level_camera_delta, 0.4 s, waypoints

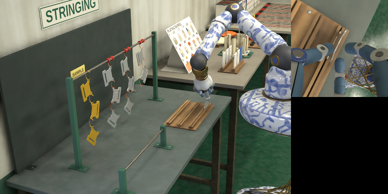R 274 767 1864, 23 84 49, 91 -1 -41, 21, tips 0 -19 147, 16 9 146, -16 10 146. Base. Camera 855, -1 38 92, 100 4 0

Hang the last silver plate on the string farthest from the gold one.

R498527500500502501501t500500500i499500500m500500500 B500500500
